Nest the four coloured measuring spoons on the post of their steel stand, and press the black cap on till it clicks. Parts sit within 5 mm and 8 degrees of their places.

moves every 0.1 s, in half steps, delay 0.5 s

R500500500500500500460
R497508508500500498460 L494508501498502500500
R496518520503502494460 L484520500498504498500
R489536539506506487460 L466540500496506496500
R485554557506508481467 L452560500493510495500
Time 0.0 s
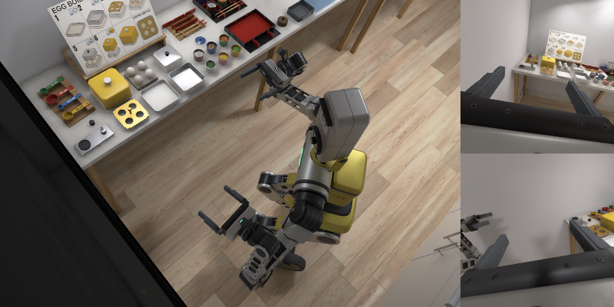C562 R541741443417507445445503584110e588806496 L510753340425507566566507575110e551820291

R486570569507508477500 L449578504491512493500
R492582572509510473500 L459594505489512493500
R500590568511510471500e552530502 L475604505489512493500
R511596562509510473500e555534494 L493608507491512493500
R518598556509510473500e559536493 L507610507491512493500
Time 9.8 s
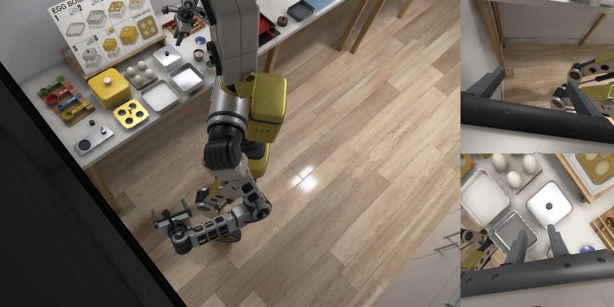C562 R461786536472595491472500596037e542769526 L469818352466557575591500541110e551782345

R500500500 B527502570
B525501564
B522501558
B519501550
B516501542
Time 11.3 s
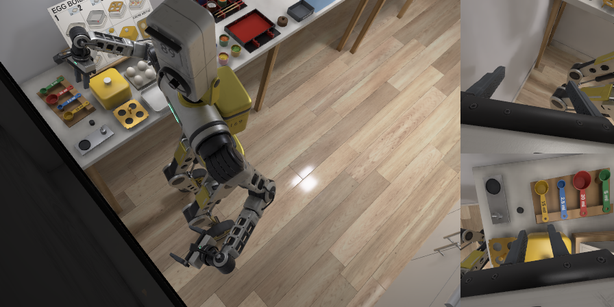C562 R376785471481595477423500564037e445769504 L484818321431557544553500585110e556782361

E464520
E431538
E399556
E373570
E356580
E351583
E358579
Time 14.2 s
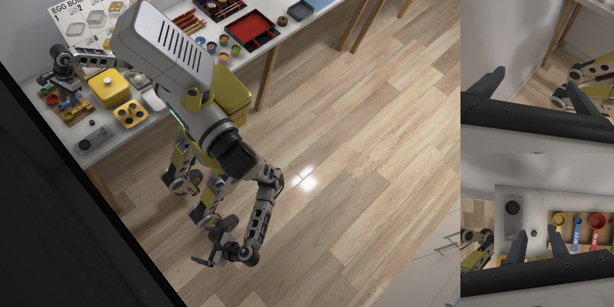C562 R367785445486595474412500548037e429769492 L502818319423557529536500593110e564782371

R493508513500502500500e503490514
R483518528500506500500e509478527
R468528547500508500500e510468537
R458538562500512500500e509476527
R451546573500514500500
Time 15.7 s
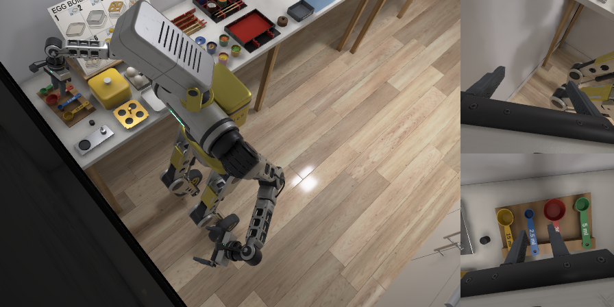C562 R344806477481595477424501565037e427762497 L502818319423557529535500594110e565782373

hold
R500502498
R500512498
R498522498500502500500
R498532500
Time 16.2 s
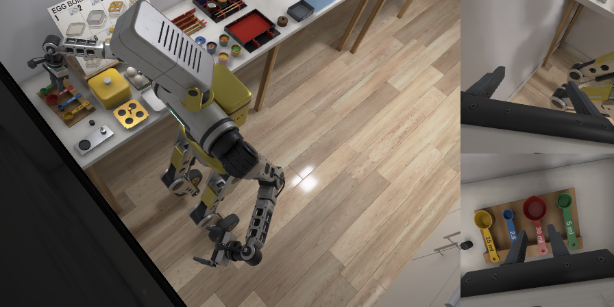C562 R340810483479595478427500568037e423761495 L502818319423557529535500594110e565782373

R498536500
R498534498
R498526498500500500476
R500514500
R500506500
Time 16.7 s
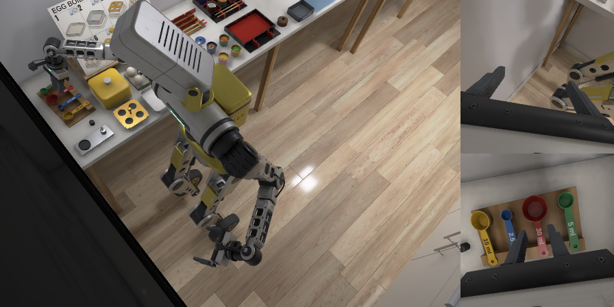C562 R340813483479595478428500569037e423762494 L502818319423557529535500594110e565782373

R500504500500500500496
hold
R500504500500500500496
hold
hold
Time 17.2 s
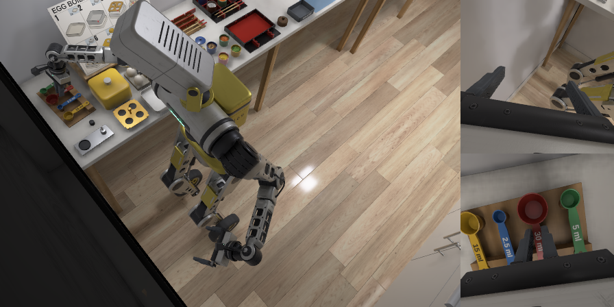C562 R339820483479595478428500569016e422764493 L502818319423557529535500594110e565782373

hold
R500488500
R504472498
R515454485
R529450469500502500500e527506511
R547466447e541520506
R564486432e551528503
R571496425e552530499
R571496425500502498500
R571498425
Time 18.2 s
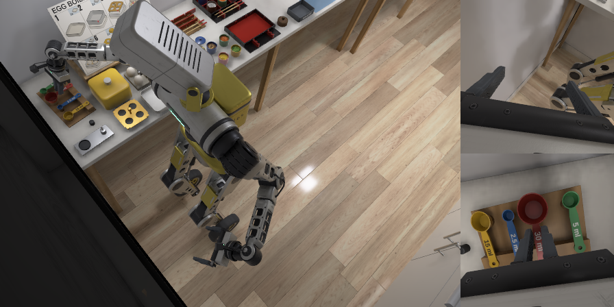C562 R341813480479595479428500569016e424763495 L502818319423557529535500594110e565782373

R569498425498502500500
R565498427498502500500e537522488
R560498434e531520485
R545498451
R531498469
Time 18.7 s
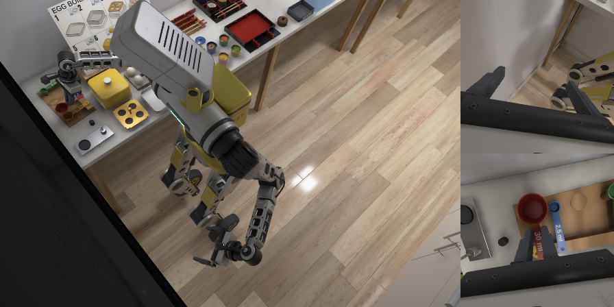C562 R359809462479596480429499571016e437769495 L502818319423557529535500594110e565782373

R515500485
hold
hold
hold
R505500487
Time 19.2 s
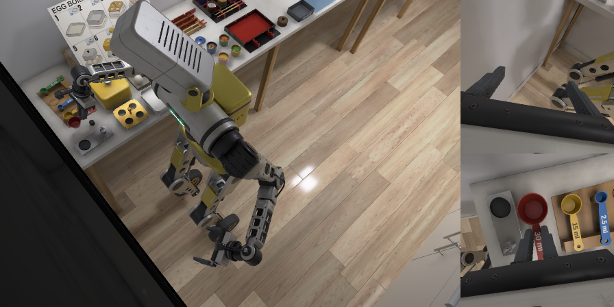C562 R374808446478595479430500571016e446774493 L502818319423557529535500594110e565782373

R511500471
R521498450
R528498437
R526500439
R521502450e494518477
R513510469
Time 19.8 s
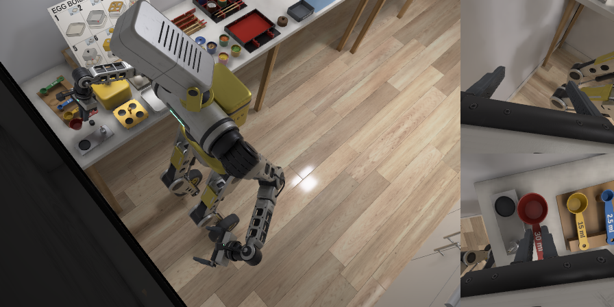C562 R376808444479595479430500571016e447775493 L502818319423557528535500594110e565782373

R505518487498498498500
R502520498
R500518502500500500500
R500510500
hold
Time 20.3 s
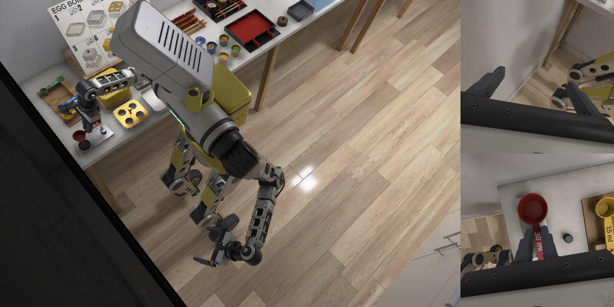C562 R382808430478595479430500571016e444778488 L502818319423557528535500594110e565782373

hold
hold
R498510500
R500520500
R500526500
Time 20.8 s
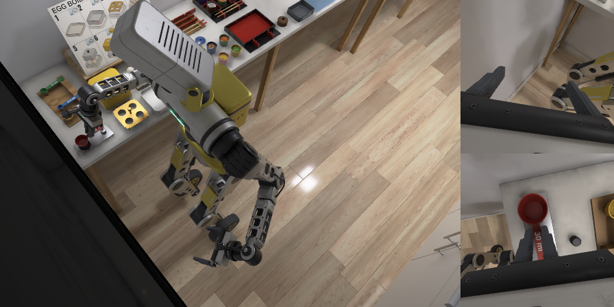C562 R383813428479595479429500571016e446779487 L502818319423557529535500594110e565782373

R500524498500500500514
R500516498
R500506500
hold
hold
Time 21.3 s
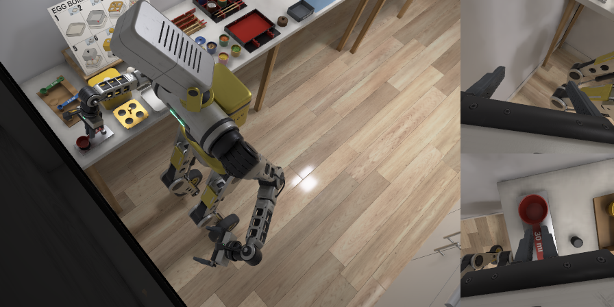C562 R383815428479595479429500571016e447779487 L502818319423557529535500594110e565782373

hold
R500484500
R498470504498500500508
R488460521496500504500
R474460541493500507500
R460474560489498511500e522486524
R451492577487498513500e534488521
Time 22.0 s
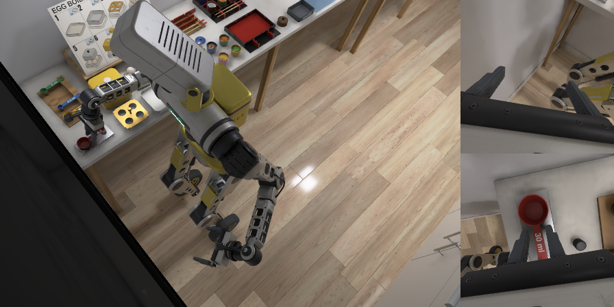C562 R383818428479595479429500571030e448780486 L502818319423557529535500594110e565782373

R448500585485500515500
R448500585486500517500
R449500579487500515500
R455500571487500513500
R467500553491500511500
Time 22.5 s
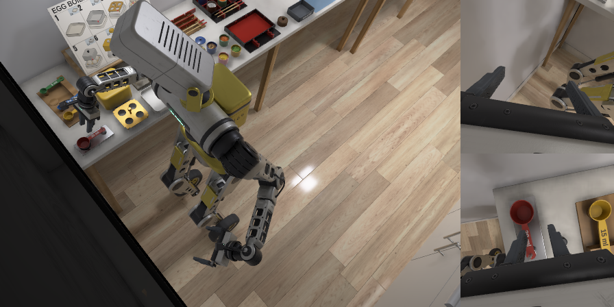C562 R378809436474593473429501570038e449776491 L502818319423557529535500594110e565782373

R479500536495500507500
R490500517
hold
R498500500500500502500
hold
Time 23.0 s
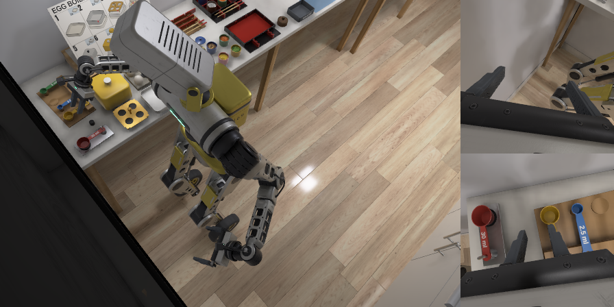C562 R364809457463584461429501570038e454773495 L502818319423557529535500594110e565782373

hold
R500512498
R500524496
R498534496
R498536498
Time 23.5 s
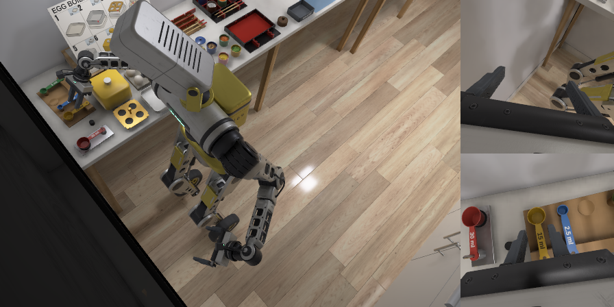C562 R361809462460582459428500570038e454773496 L502818319423557529535500594110e565782373

R498534498
R498526498500500500475
R498514498e497508492
R500506500e499506494
Re500502498
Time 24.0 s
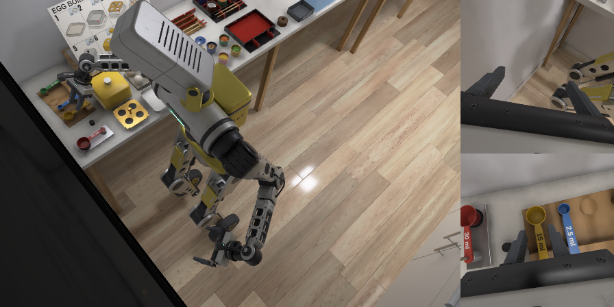C562 R361814462460582459429500570038e454774494 L502818319423557529535500594110e565782373

hold
R500502500500500498495
hold
hold
hold
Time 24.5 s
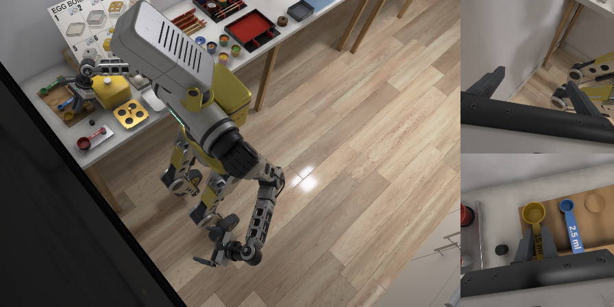C562 R360819461460582459428500570016e454776493 L502818319423557529535500594110e565782373

R500488500
R504472498
R512456481
R524452461
R538466438500502500500
R549482423500502500500e532518479
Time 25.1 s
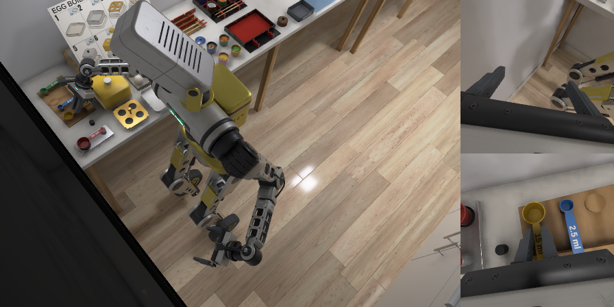C562 R360819461460582459428501570016e454776493 L502818319423557529535500594110e565782373

R554490414
R554490414500502500500
R551494421
R545500427
R533504447498500500500
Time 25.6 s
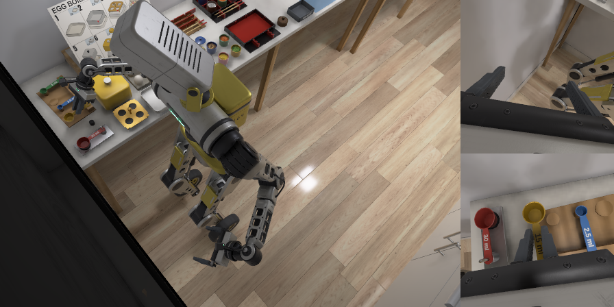C562 R367810451460582460429500571016e456775494 L502818319423557528535500594110e565782373

R523506466
R510504483
R503502494
hold
hold
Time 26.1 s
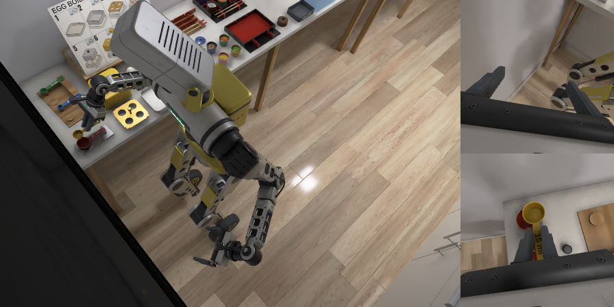C562 R381808430459582460430500571016e464780487 L502818319423557528535500594110e565782373

R500504502
R500508502
R500512500
R500516500
R500518500
R500518500
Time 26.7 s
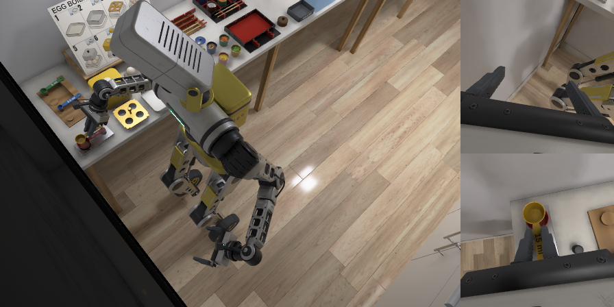C562 R383809427459582460430500571016e466781485 L502818319423557529535500594110e565782373

R500520500
R500520500500500500514
R500512500
hold
hold
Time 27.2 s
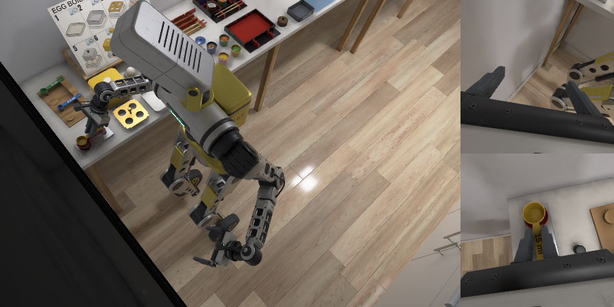C562 R383813427459582460430500571016e467781484 L502818319423557529535500594110e565782373

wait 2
R500486500
R496472504502500500508
R482466522504498498500
R466468542504498496500e458490520
R450482561505498493500e448486525
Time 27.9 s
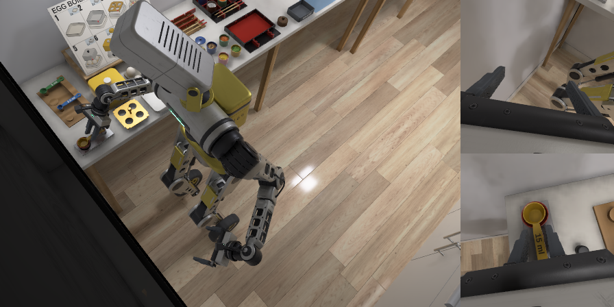C562 R383816427459582460430500571030e468781484 L502818319423557529535500594110e565782373

R439496574509498493500e442482528
R436502581509496491500e440478528
R435502579509496491500
R437502578509498493500
R437502578509498493500
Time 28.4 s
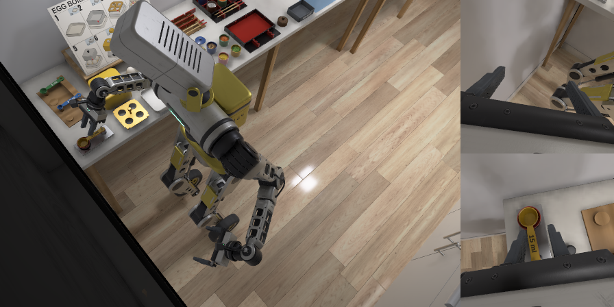C562 R379810432461583461430500571038e462780487 L502818319423557529535500594110e565782373

R438500580509498491500
R435500579509498491500
R435502579507498493500e436468504
R438502580509498493500e436466500
R438504580509498493500e432460499
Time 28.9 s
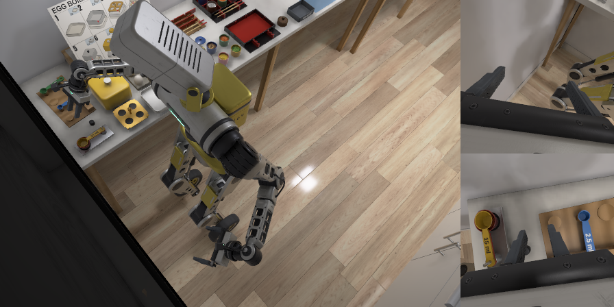C562 R360810455469589468427500569038e443772494 L502818319423557529535500594110e565782373

R437502578509498493500e427454493
R441502574509498493500e424452483
R446502568507498493500
R461502552506500495500
R475502535506500497500
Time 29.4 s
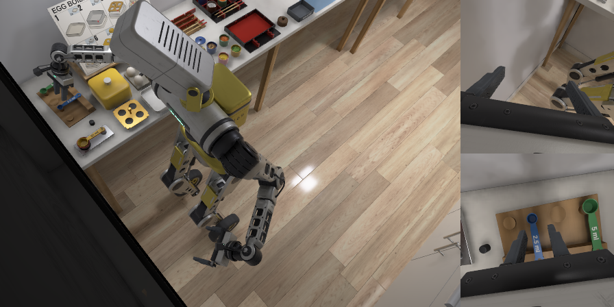C562 R344810474476593473426500567038e429764496 L502818319423557529535500594110e565782373

R488502517
hold
hold
hold
R500512498
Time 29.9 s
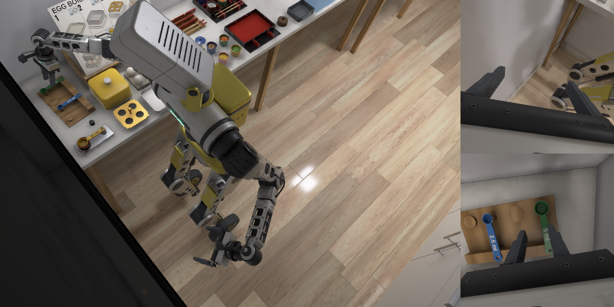C562 R328810493483596479424501565038e408751490 L502818319423557529535500594110e565782373

R498524498
R498534498
R498538498
R500534498
R498524498500500500475
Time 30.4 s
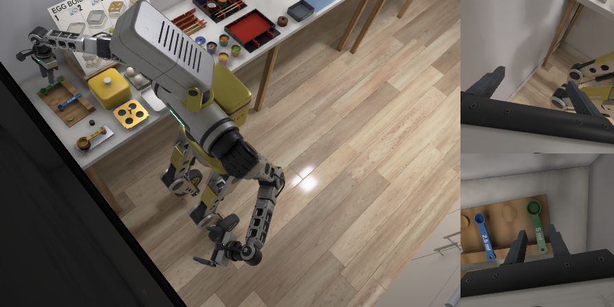C562 R327810494483597481424500565038e407750489 L502818319423557529535500594110e565782373

R500514500
R500508500
hold
R500504500
R500504500500500500495
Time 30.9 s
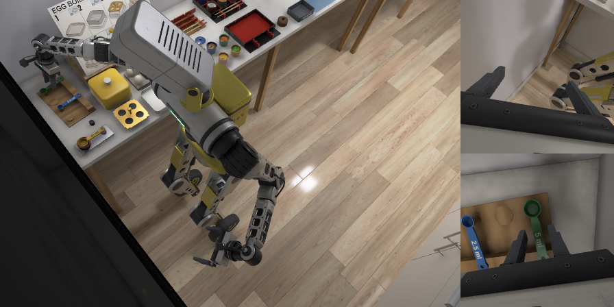C562 R327819493483597481424500565038e405752485 L502818319423557529535500594110e565782373

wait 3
R500490500
R502474498
R514460483500502500500
R531458463e552520543
R549472441e562528540
R559486428500502498500e565532532
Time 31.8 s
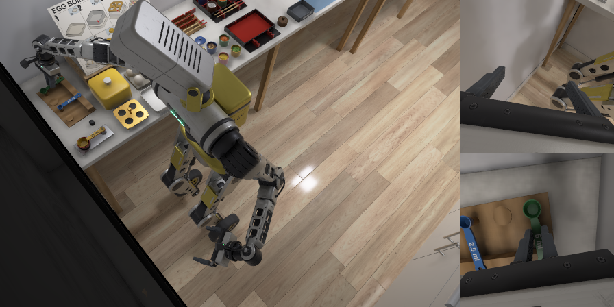C562 R327820493483597480424500565016e404752484 L502818319423557529535500594110e565782373

R567494421500504498500e562534522
R566496419e557532512
R566496419498502500500e551530507
R566496419498502500500e544528502
R564496419498502500500
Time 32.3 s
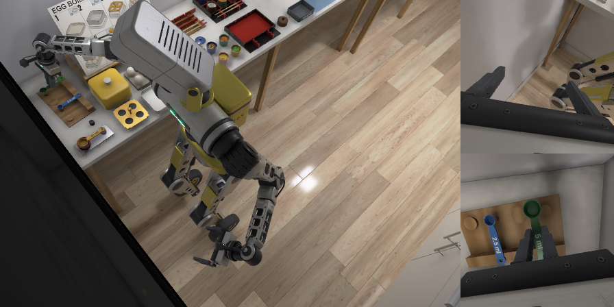C562 R333812486483597481425499566016e414755493 L502818319423557529535500594110e565782373

R564496419500502498500
R567496421500504498500
R565496421
R565496421498502500500e521524486
R565496421498502500500e516526480
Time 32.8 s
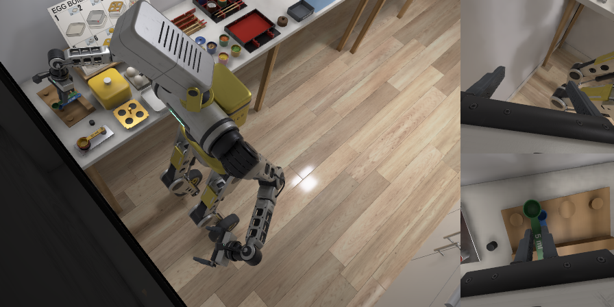C562 R351810465482597482427499568016e430764497 L502818319423557529535500594110e565782373

R561498426500502500500e510524481
R556502432500502498500e504520480
R543506448
R527506465
R514504483
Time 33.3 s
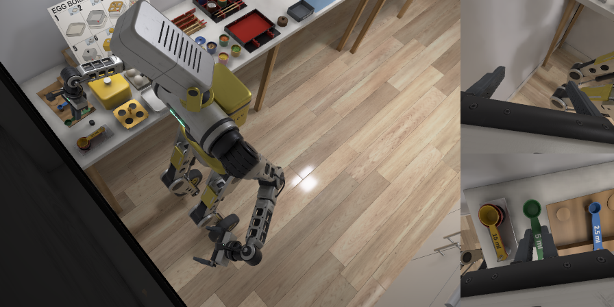C562 R371809442482597482429500571016e438771495 L502818319423557528535500594110e565782373

hold
hold
hold
R500506500
R500512500
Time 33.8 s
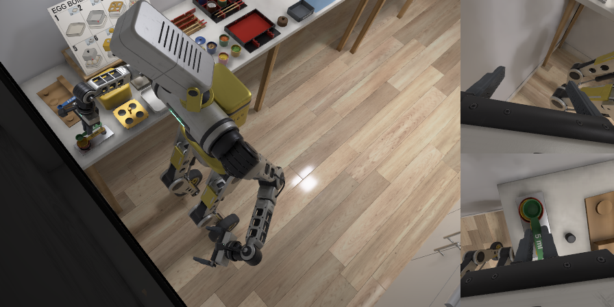C562 R383810429482597482430500572016e439774491 L502818319423557529535500594110e565782373

R500516500500498500500
R500518500
R500522500
R498524500498500500514
R498514500
R500504500
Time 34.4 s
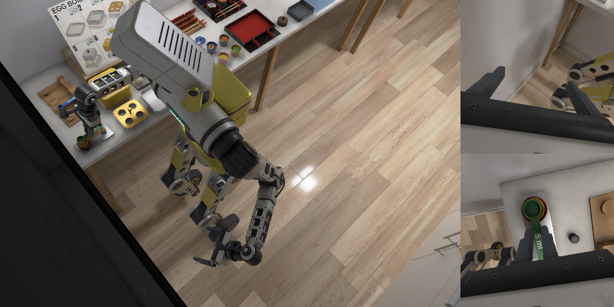C562 R383811428482597482430500571016e439774491 L502818319423557529535500594110e565782373

hold
hold
hold
hold
hold
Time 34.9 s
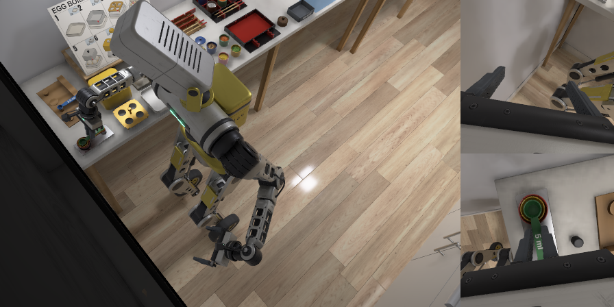C562 R383816428482597481429501571016e441775491 L502818319423557529535500594110e565782373

R500484500
R496470504500500502508
R481470528497500506500
R463476554493500509500e520484524
R451488573489500511500e531484525
R444496582487498511500e532486523
R442500586487498513500
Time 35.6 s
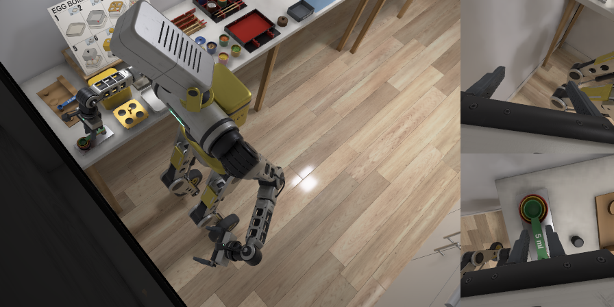C562 R383814428482597481429501571032e440774491 L502818319423557529535500594110e565782373

R442500584487498515500
R442500584487500515500
R442500584489500513500
R446500582489498513500
R451500573489498513500
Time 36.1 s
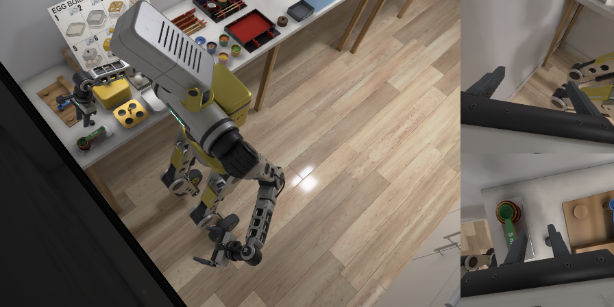C562 R373810443475593474429501570038e445771497 L502818319423557529535500594110e565782373

R463500556493500509500
R475500535497500506500
R488498517
hold
R500500500
